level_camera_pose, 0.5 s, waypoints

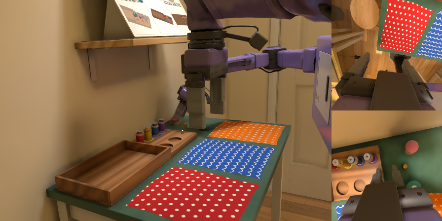R 39 294 1086, -44 87 25, 49 0 87, 30. L 73 141 514, 0 100 0, 49 0 87, 94. Base. Camera 373, -1 24 97, 100 5 0
R510573522456587525549500587030 L518535379500600500549500587094 B500500500

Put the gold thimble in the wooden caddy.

R518580535457587525549500587030
